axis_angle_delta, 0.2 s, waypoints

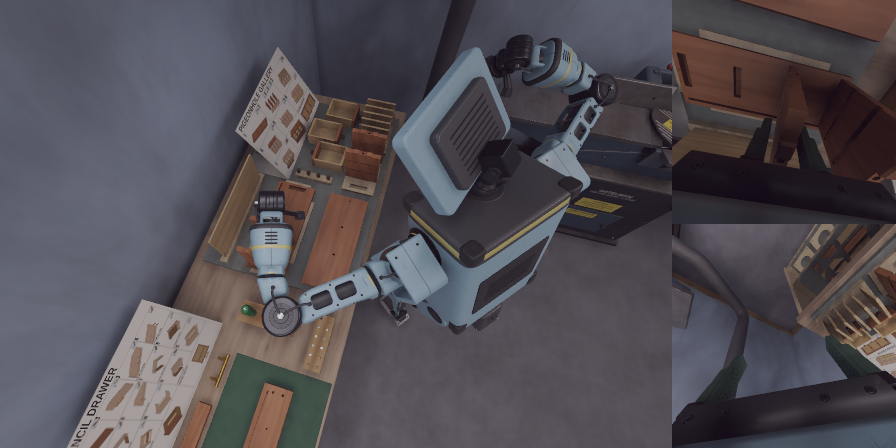R 427 -345 313, 42 1 -91, -1 100 1, 110. L 405 488 173, 15 14 -98, -66 75 0, 34. Base. Camera -71 498 1182, 34 -18 -92, -53 -85 -3

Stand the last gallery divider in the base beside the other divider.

right position: 0.0 0.0 0.0
left position: 0.0 0.0 0.2; rotation: 0.62 -0.76 0.22 0.2; gripper: 3.5
base: 0.0 0.0 0.0
